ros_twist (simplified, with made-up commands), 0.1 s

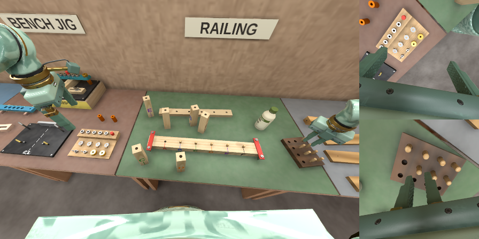R 389 -611 904, 0 0 -100, -78 -63 0, 21. L 406 352 1105, -1 0 -100, -92 -40 1, 110. Base. Head -1 52. Camera 126 -2 1416, 62 -1 -78, -2 -100 0

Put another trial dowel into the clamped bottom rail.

right_twist: {linear: {x: -0.004, y: 0.000, z: -0.067}, angular: {x: 0.00, y: 0.00, z: 0.00}}
right_gripper: {position: 0.021}
left_twist: {linear: {x: 0.000, y: 0.000, z: 0.000}, angular: {x: 0.00, y: 0.00, z: 0.00}}
left_gripper: {position: 0.110}
cmd_vel: {linear: {x: 0.000, y: 0.000}, angular: {z: 0.00}}
head: {pan: 0.00, tilt: 0.00}
